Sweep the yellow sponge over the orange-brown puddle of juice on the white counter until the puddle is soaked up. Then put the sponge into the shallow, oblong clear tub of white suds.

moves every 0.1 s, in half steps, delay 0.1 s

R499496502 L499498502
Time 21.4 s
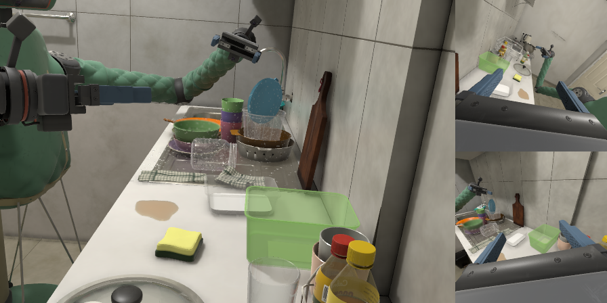C517 R467529401579507561561478424110e387643378 L507521542486507401405469511110e457576691

L495500489502496500500
L491504469504492501500
L484508442509486502500
L479514419511480502500
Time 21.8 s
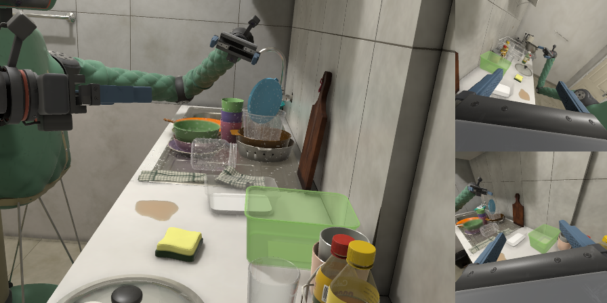C517 R467528401579507561561478424110e387643378 L506522538490509401405469506110e457574691

L478516407513478501500
L476518405513476503500e539416466
L476518405513476503500e545428457
L475518403515476503500e552420441
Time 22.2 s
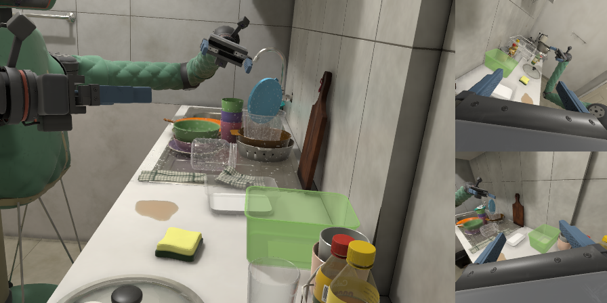C517 R467528401579507561561478424110e387643378 L502526518506518402406467489110e464559687

L477518401515476503500e554410432
L475516401515474503500e558424416
L474520399515474503500e566452398
L476520397515474503500e573476380
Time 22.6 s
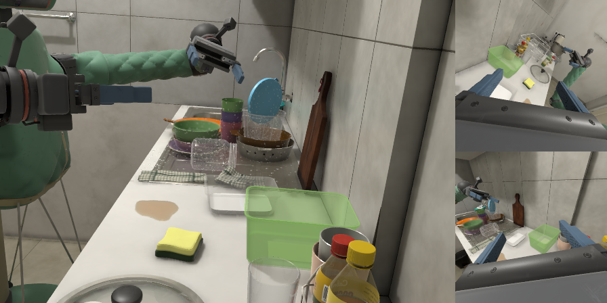C517 R467528401579507561561478424110e387643378 L497530497522529407411467469110e474542674

L476520399515474505500e570484371
L472518400514474505500e565482364
R497496503 L472518400513474503500e556476355
L472518400515474503500e548464353
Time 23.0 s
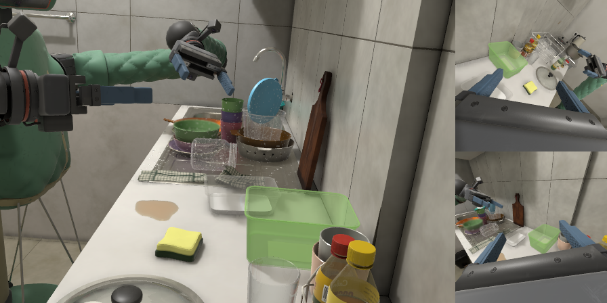C517 R467529401579507561561478424110e387643378 L493535476537539416419469450110e488537648

L475518403515474503500e537464352
L474516406515474503500e526458350
L474522407515474503500e518464348
L474526406515474503500e508464342
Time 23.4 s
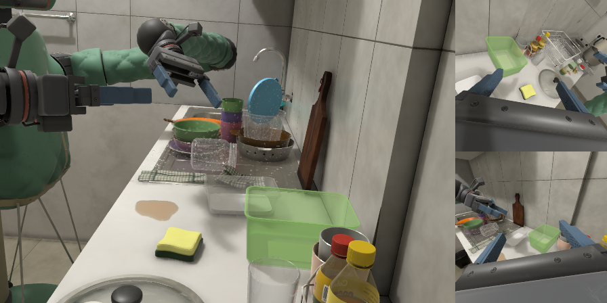C517 R467529401579507561561478424110e387643378 L487539455551548429430474433110e495528618

L475538411515472503500e499470346
L476550415517470504500e493478348
L478564425519468504500e485486349
L481574439519468504500
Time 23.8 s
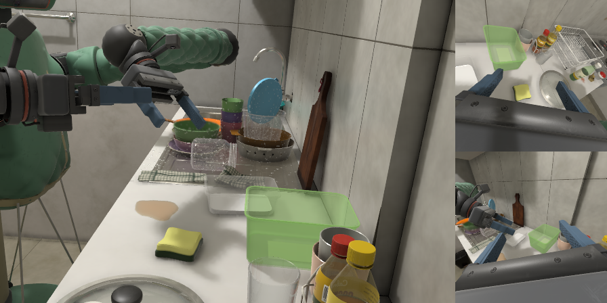C517 R467529401579507561561478424110e387643378 L483549436562558447446481418110e495521586

L483588455517468504500
L488596468517470504500
L492602481517472504500
L494598493515474503500e487540427
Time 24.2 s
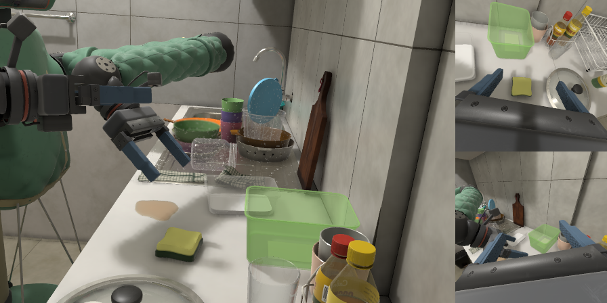C517 R467529401579507561561478424110e387643378 L480568426570565470467492406110e491523561

L496590501513478503500e488538439
L497566503509484502500
L497540505506490501500
hold
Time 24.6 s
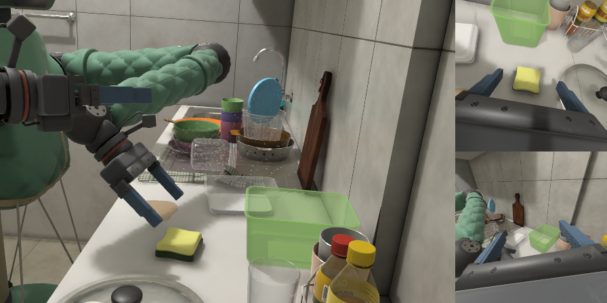C517 R467529401579507561561478424110e387643378 L480586426572568486481499402110e489529549

L497500503
L499496502
hold
hold
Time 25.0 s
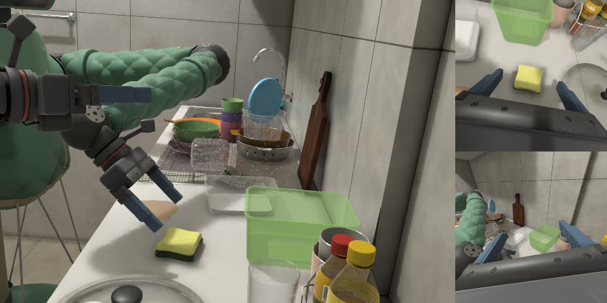C517 R467529401579507561561478424110e387643378 L480587426572568487482501402110e489530548

hold
L497494503
hold
L497494503
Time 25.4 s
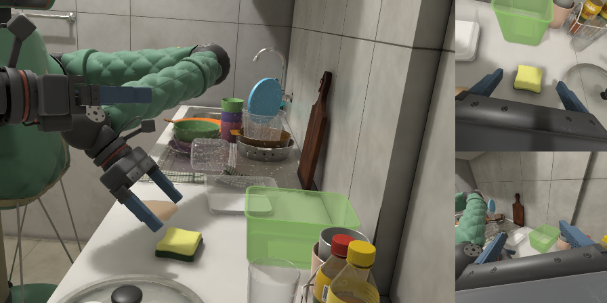C517 R467529401579507561561478424110e387643378 L480587426572568487482500402110e489530548

hold
hold
L508514500500500500495
L516534500500500500489
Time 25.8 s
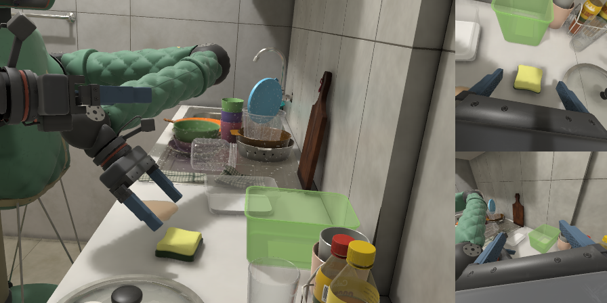C517 R467529401579507561561478424110e387643378 L480587426572568487482500402110e489530548

L522546499
L524548498498500500493
L522544499
L516536500
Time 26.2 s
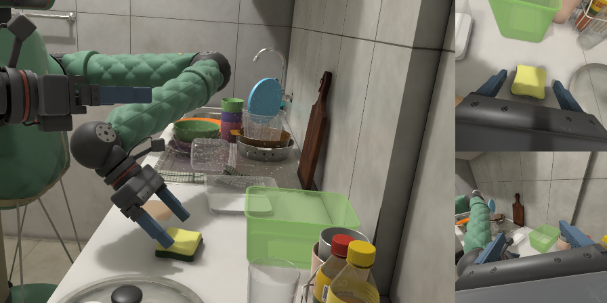C517 R467529401579507561561478424110e387643378 L485596425572568487482500402095e490535549

L509522502
L502504501
hold
L498496500500498500462
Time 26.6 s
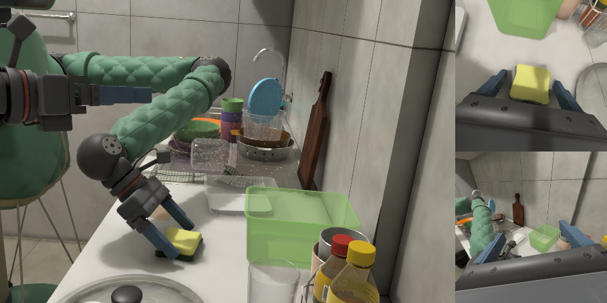C517 R467529401579507561561478424110e387643378 L487601425572568487482500402095e490538549

hold
L499496502500500500500
hold
hold
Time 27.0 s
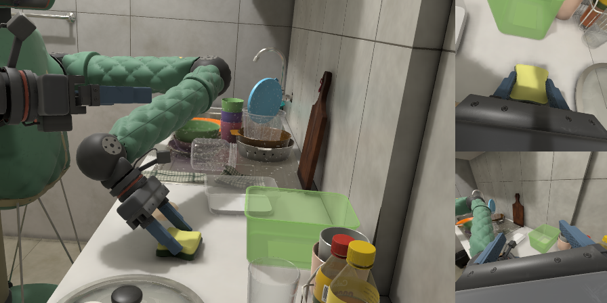C517 R467529401579507561561478424110e387643378 L487601425572568487482500402059e490538549

hold
hold
hold
L497476507
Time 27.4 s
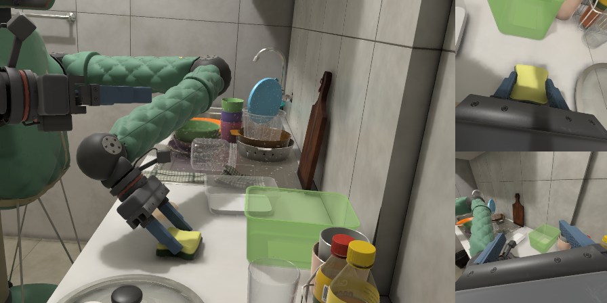C517 R467529401579507561561478424110e387643378 L487601425572568487482500402058e490538549

L494458520
L488460552500502500500
L479480587
L477496604500502500500e520490575
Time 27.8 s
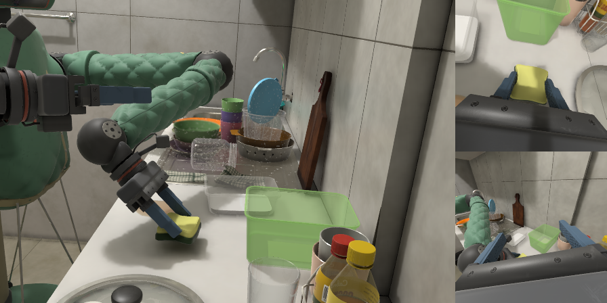C517 R467529401579507561561478424110e387643378 L485595432572568486481500402058e491535553

L477504602500502500500
L480506583
L487504559
L493500530
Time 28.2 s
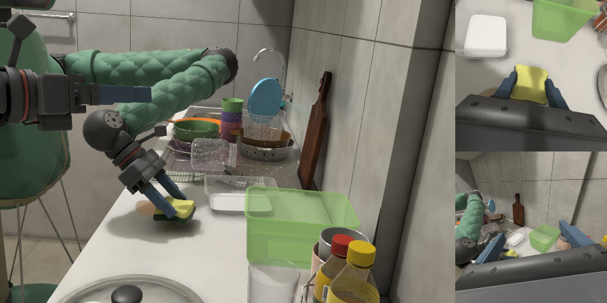C517 R467528401579507561561478424110e387643378 L481596451572568485480500402058e495533569

L496498511
hold
hold
R497496503 L488510509
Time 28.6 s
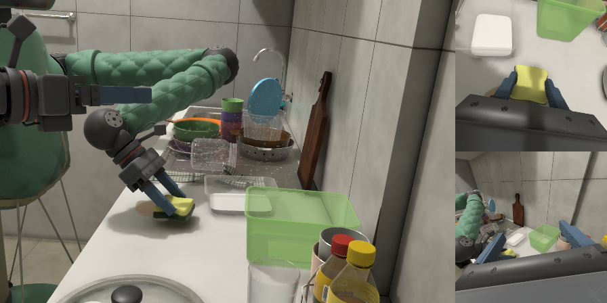C517 R467529401579507561561478424110e387643378 L481596453572568486480500402058e496533572

L475524516
L462526523
L455518527
L446510533
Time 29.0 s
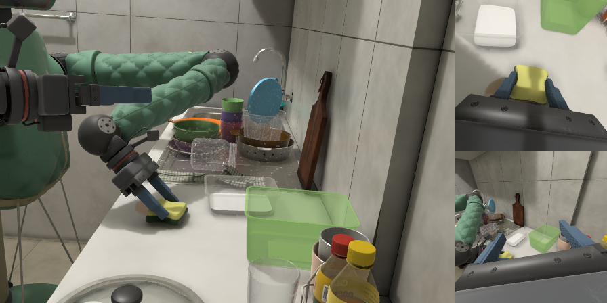C517 R467529401579507561561478424110e387643378 L476600457572568485480500402058e496536572

L443502536e499496496
L443498538e491458486
L443498538e491450486
L446498541e492454492
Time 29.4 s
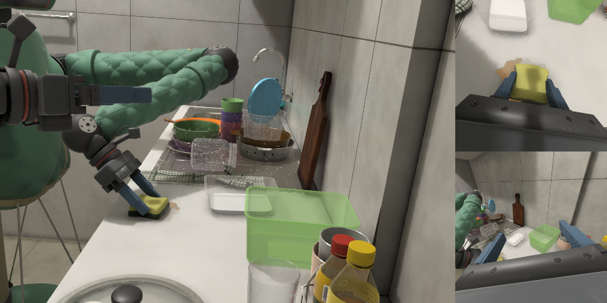C517 R467529401579507561561478424110e387643378 L465601464572568485480500402058e496533571

L458500549e490446500
L486498555e493450524
L515496556
L540498538
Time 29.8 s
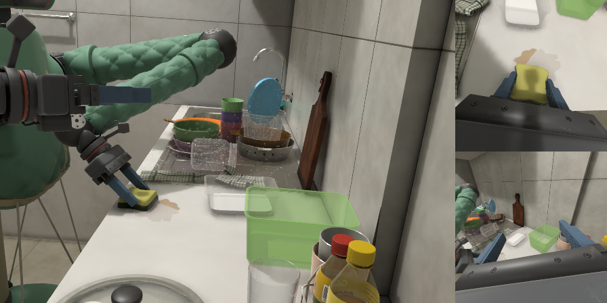C517 R467529401579507561561478424110e387643378 L459601474572568485480500402058e494521572

L554498512
L556498485
L554498469e500502502
L553498463e501504496
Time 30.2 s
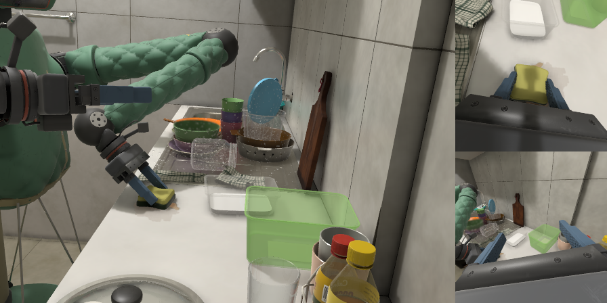C517 R467529401579507561561478424110e387643378 L470601474571568486480500402058e495521581

L551498463e501504494
L547498471
L537498475
L520498487
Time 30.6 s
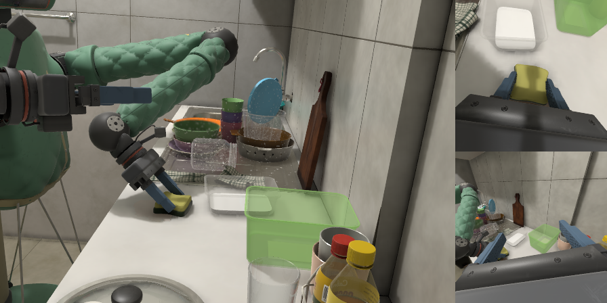C517 R467529401579507561561478424110e387643378 L480601467572568486481500402058e495520580

L505498497
hold
hold
L499476502500498500500
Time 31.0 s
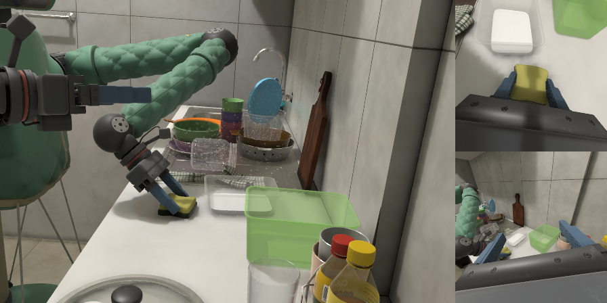C517 R467529401579507561561478424110e387643378 L482601466572568486480500402058e495521580

L499450502500494500500
L502418501500490500500e490460502
L513406503500488502500e487452507
L544414502500486502500
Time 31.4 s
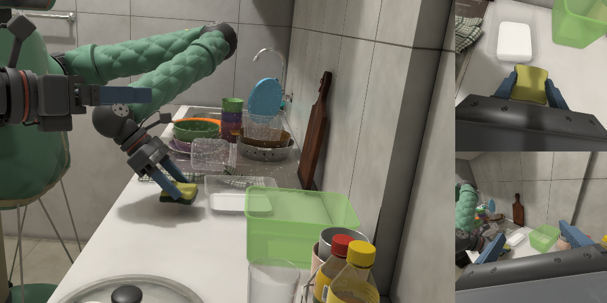C517 R467529401579507561561478424110e387643378 L483590466572569489485500401058e494516581

L576438501500484502500
L600470505499482502500
L608494514499484502500
L598506534500486500500e507518531
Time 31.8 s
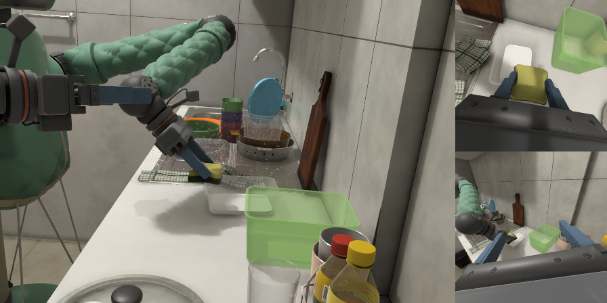C517 R467529401579507561561478424110e387643378 L499580466571570498497500400058e493511585

L584506550500488500500e505512540
L562502553500490500500
L539502542500494500500
L518500523500496500500
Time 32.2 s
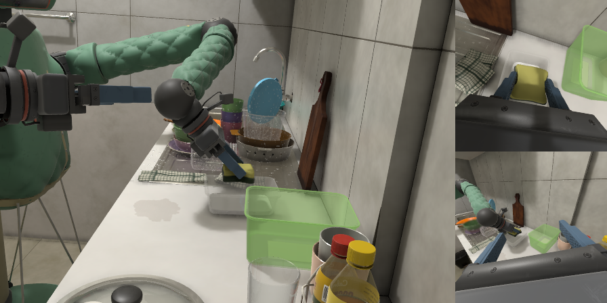C517 R467528401579507561561478424110e387643378 L515582475570571504505500400058e494513594

hold
hold
hold
L499508502
